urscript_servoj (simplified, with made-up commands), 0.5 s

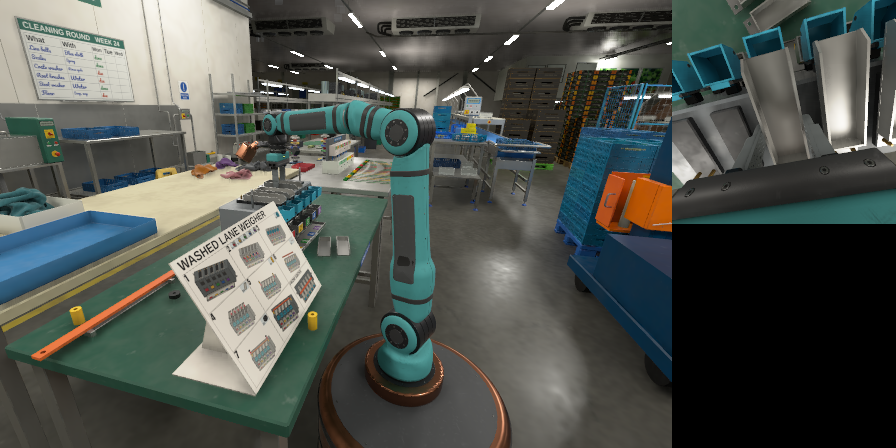R joints -35 2 94 0 85 -26, 563 355 239, 0 0 -100, -87 49 0, 49. Base. Camera -708 437 531, 91 -23 -34, -24 -97 2
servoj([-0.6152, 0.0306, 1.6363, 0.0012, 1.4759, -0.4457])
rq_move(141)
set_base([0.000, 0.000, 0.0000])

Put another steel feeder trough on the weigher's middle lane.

servoj([-0.6155, 0.0305, 1.6559, 0.0015, 1.4572, -0.4464])
rq_move(166)
set_base([0.000, 0.000, 0.0001])
